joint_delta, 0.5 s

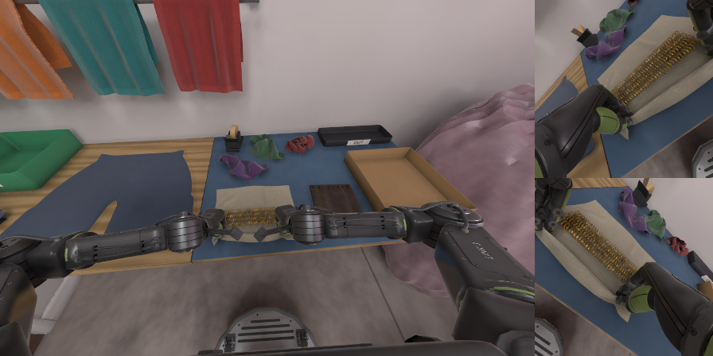R joints 60 37 -89 127 25 -84 81, 384 -66 795, -2 0 -100, 98 19 -2, 0, tips 15 39 125, 21 51 126, 4 50 126, -13 47 122, -28 49 109. L joints 56 49 -84 132 24 -81 79, 384 135 795, -2 0 -100, -100 10 2, 0, tips 16 -40 125, 24 -51 126, 4 -49 125, -12 -47 122, -28 -49 109. Torso joints 374. Base. Head -3 46. Camera 101 -3 1343, 69 -4 -72, -5 -100 0

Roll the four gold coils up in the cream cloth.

R530495537463619503458501t502523491i499486494m501494497r500500500l500501500 L533494528473617494463500t501477490i496513494m501506497r500499500l500500500 B500500500
